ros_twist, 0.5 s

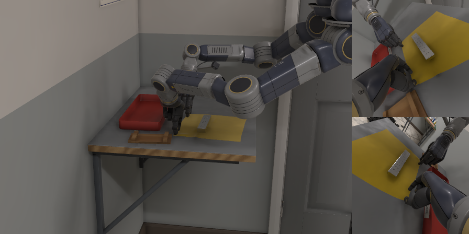R 555 -164 865, 0 0 -100, 4 100 0, 11, tips 15 28 124, 15 64 125, 6 44 75, -10 40 66, -22 39 60. L 567 25 865, 1 0 -100, 4 100 0, 10, tips 15 -29 124, 15 -64 125, 6 -43 74, -10 -40 66, -22 -39 60. Base. Camera 309 1471 1417, 17 -93 -33, -98 -18 0

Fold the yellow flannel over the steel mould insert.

right_twist: {linear: {x: 0.000, y: 0.012, z: 0.000}, angular: {x: 0.00, y: 0.00, z: 0.00}}
right_gripper: {position: 0.000}
right_thumb: {thumb_x: 0.000, thumb_y: 0.011, thumb_z: 0.000}
right_index: {index_x: 0.003, index_y: -0.014, index_z: 0.000}
right_middle: {middle_x: 0.000, middle_y: 0.000, middle_z: 0.000}
right_ring: {ring_x: 0.000, ring_y: 0.000, ring_z: 0.000}
right_little: {little_x: 0.000, little_y: 0.000, little_z: 0.000}
left_twist: {linear: {x: 0.000, y: -0.011, z: 0.000}, angular: {x: 0.00, y: 0.00, z: 0.00}}
left_gripper: {position: 0.000}
left_thumb: {thumb_x: 0.000, thumb_y: -0.008, thumb_z: 0.000}
left_index: {index_x: 0.003, index_y: 0.013, index_z: 0.001}
left_middle: {middle_x: 0.000, middle_y: 0.000, middle_z: 0.000}
left_ring: {ring_x: 0.000, ring_y: 0.000, ring_z: 0.000}
left_little: {little_x: 0.000, little_y: 0.000, little_z: 0.000}
cmd_vel: {linear: {x: 0.000, y: 0.000}, angular: {z: 0.000}}
